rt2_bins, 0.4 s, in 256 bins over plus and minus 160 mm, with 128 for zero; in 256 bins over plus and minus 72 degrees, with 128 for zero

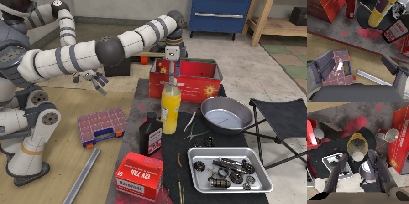R 627 -419 526, 6 -5 -100, 83 56 2, 56. L 444 -139 391, 46 -42 -78, -49 -86 17, 120. Camera 71 -919 955, 53 59 -61, 76 -65 3

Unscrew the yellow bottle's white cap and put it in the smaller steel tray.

0 129 127 116 128 129 132 135 170 81 151 113 93 106 0
